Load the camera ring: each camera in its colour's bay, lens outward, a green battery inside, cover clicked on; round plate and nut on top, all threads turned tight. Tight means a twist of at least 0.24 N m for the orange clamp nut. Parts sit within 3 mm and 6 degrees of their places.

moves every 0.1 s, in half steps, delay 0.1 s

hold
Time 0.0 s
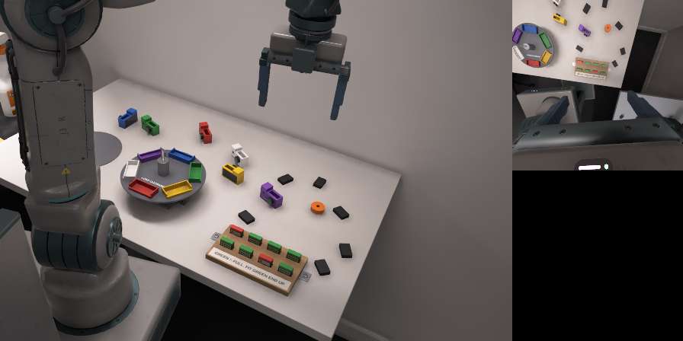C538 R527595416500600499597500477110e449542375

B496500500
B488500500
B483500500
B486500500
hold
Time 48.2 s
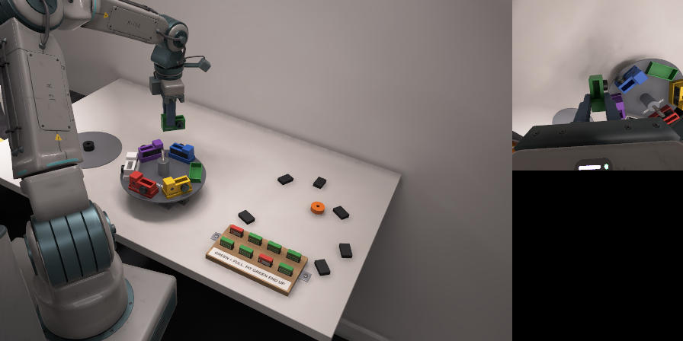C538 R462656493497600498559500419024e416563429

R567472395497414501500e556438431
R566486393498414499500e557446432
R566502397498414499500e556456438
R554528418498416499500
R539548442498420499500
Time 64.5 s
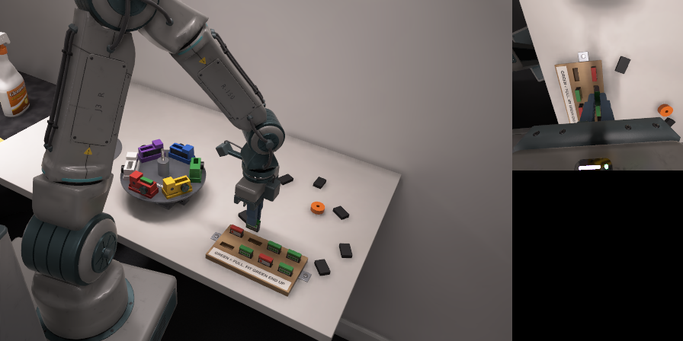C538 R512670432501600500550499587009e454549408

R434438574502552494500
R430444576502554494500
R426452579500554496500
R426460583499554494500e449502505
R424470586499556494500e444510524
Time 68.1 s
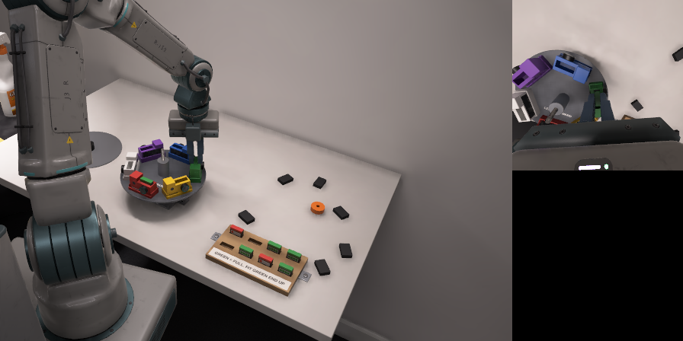C538 R479667470505600500600495505009e430554420

R498530499
hold
R498520499e494510510
R498510499
R498504499
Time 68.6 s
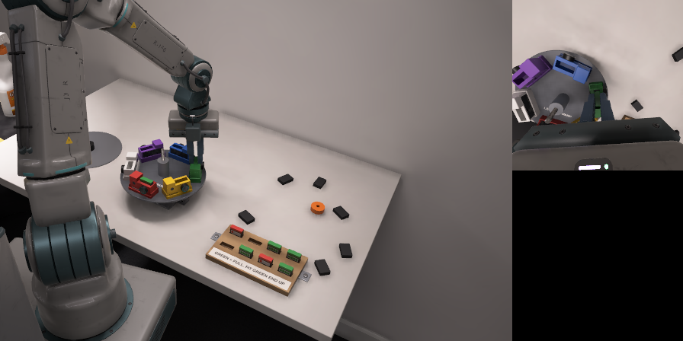C538 R479667470505600500600495505009e429554419

R498500499499500502512
hold
hold
hold
hold
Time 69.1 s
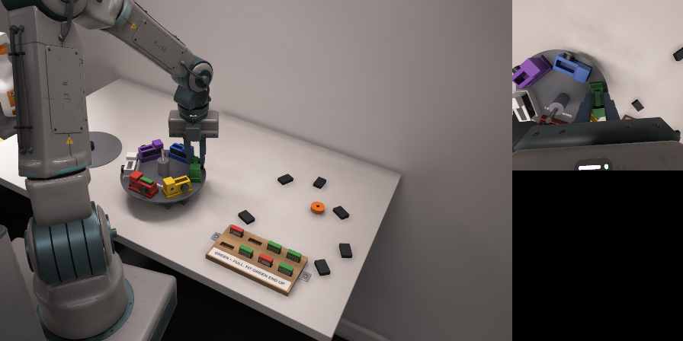C538 R478667470504600500600496505021e429554419

hold
R501482498
R505466492500502500500
R520460468500522500500
R539468442500548500504
R552482422500572500500e505486470
R558496409501588503500e505492482
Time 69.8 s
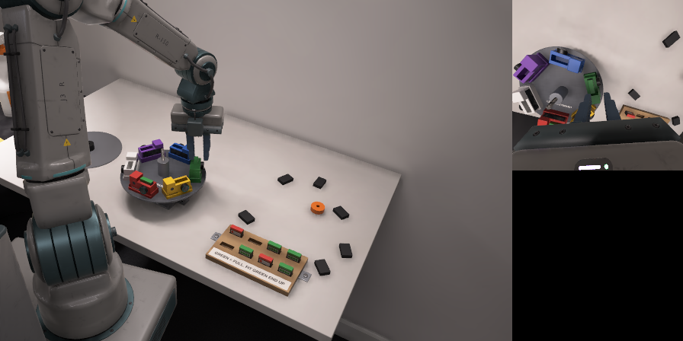C538 R483660463504600499599496484025e431550411

R559508404501596503500e505498496
R560516406501598503500e508502510
R561526408500598500500e510510525
R559532412500598500500e516516539
R558538413500596500500e525524549
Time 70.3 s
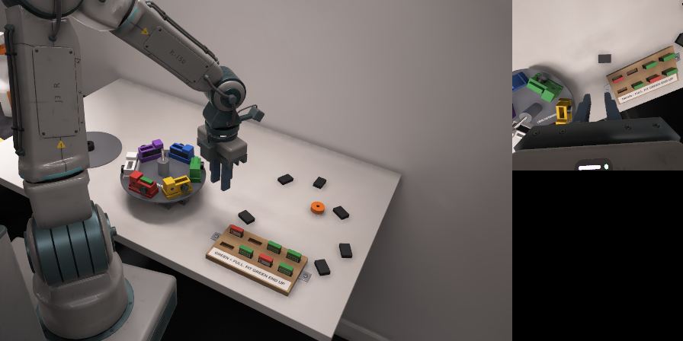C538 R499664436501600498546498411025e433551414

R557544415502596501500e538528560
R552552422502596501500
R545556434500594500500
R531552456501578498500
R517542477501558498500
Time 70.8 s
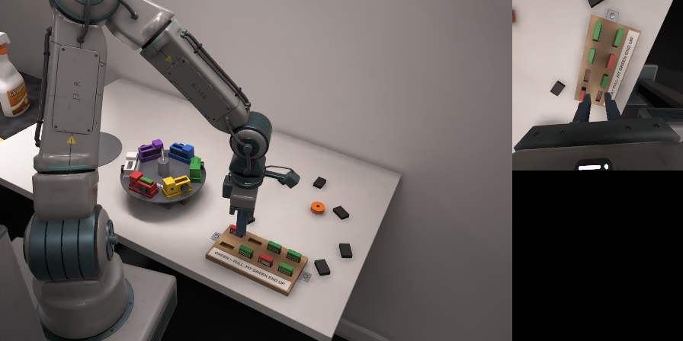C538 R510675419500600499473499404025e445559429

R505524492500530500500
R501508498500510500500
R500500500
hold
hold
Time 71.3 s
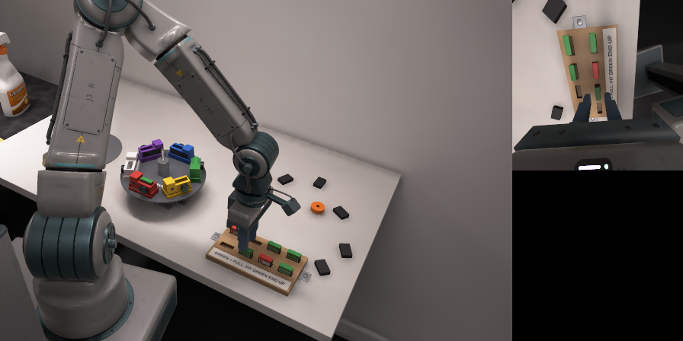C538 R511679417500600499455500411025e448561431

R500516500498500499500
R500528500
R501528498
R501516498
hold
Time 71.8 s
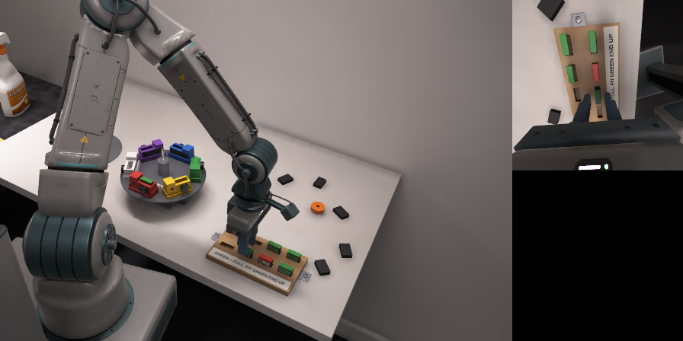C538 R511684417501600499455499411025e451563434

hold
R500500500
R500500500500500500475
hold
hold
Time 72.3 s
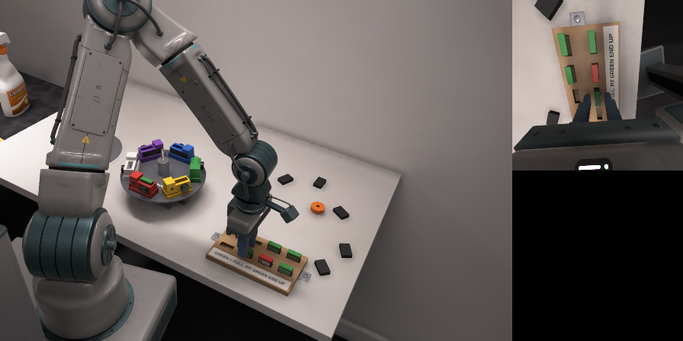C538 R511684417501600499455499411010e451563434

hold
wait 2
R498482499e486496496
R496464502e471488489
R480448516e446480480
R462442533499496502500e425478473
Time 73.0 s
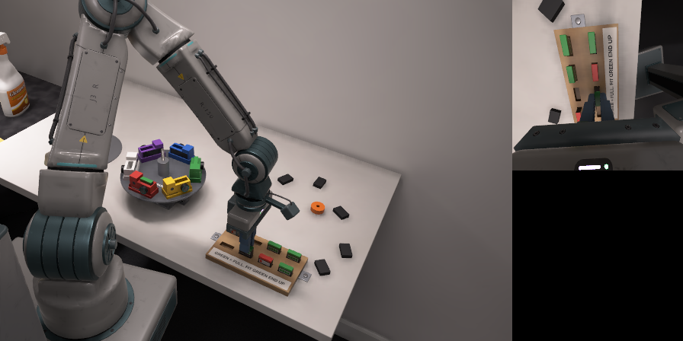C538 R511680417501600499455499411009e445561432

R437440555498476503500e408476463
R418442569497456505500e405476451
R408444577496440507500e410478445
R407446578495432508500
R407448578493430507500
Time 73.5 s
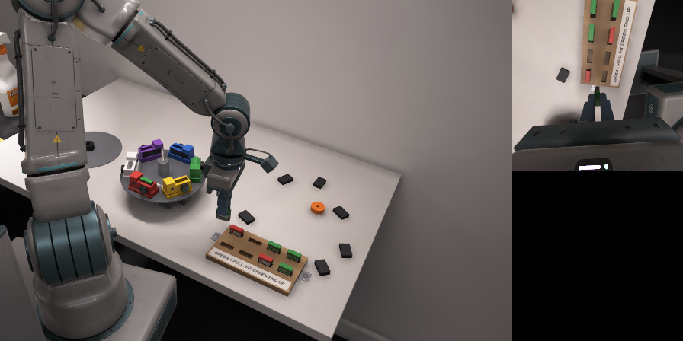C538 R493665433498600496485496401009e422555420

R410450578493430507500
R418462569492430505500
R433478557492432505500e478498479
R456498539493446503500e488502497
R476512523496462502500e496504507
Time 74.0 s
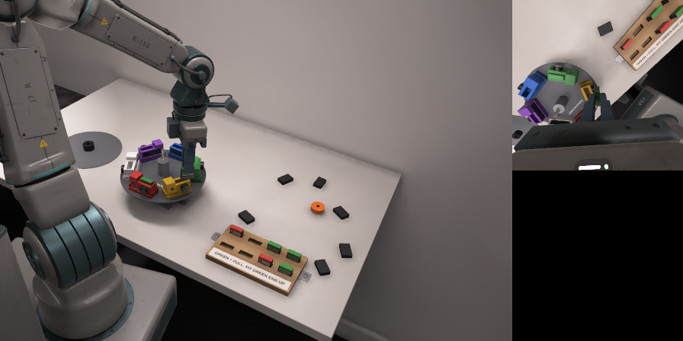C538 R474656451498599488545490411009e414554412

R489516510499482502500e500502507
R498510503500494500500
R500504500
R500502500
R500502500
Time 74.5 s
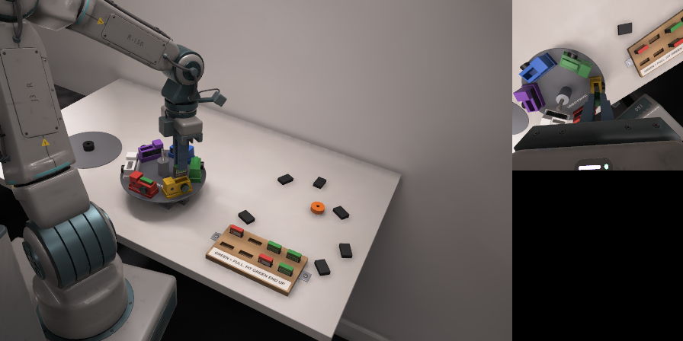C538 R472658453500599486555489417009e413554413

hold
hold
hold
R501506498
R501514498498500499500
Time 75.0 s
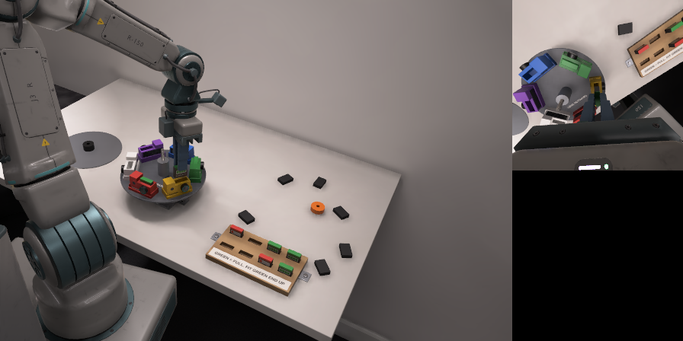C538 R472659453500599486555489417009e414555414

R501516498
R502512501
R502508501503500499500
R502506504506500499500
R500510500515500498500
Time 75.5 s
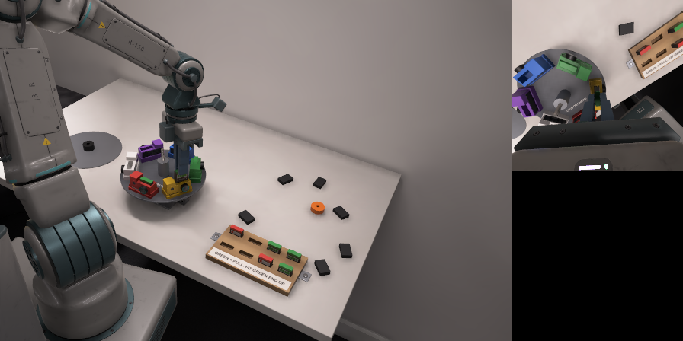C538 R472662453501599488555489417009e414555415

R499512494524500499500
R500510493520500498500
hold
hold
R499498502500500500500
